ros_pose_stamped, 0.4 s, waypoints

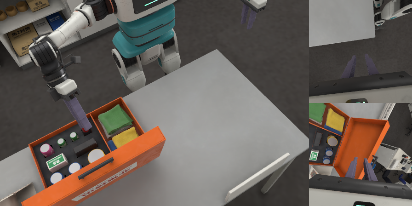R 566 -512 444, 53 3 -85, 81 27 52, 25. L 349 392 246, 0 0 -100, -100 0 0, 34. Base. Camera 1114 -496 1253, -51 22 -83, 51 86 -8
right_pose: {position: {x: 0.5655, y: -0.5120, z: 0.4437}, orientation: {x: 0.578, y: 0.767, z: 0.178, w: 0.213}}
right_gripper: {position: 0.0245}
left_pose: {position: {x: 0.3490, y: 0.3922, z: 0.2459}, orientation: {x: -0.708, y: 0.706, z: 0.000, w: 0.002}}
left_gripper: {position: 0.0343}
base: {forward: 0.0000, left: 0.0000, turn_left: 0.000}

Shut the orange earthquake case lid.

right_pose: {position: {x: 0.6401, y: -0.5397, z: 0.4592}, orientation: {x: 0.656, y: 0.675, z: 0.235, w: 0.240}}
left_pose: {position: {x: 0.3490, y: 0.3923, z: 0.2461}, orientation: {x: -0.708, y: 0.706, z: 0.000, w: 0.001}}
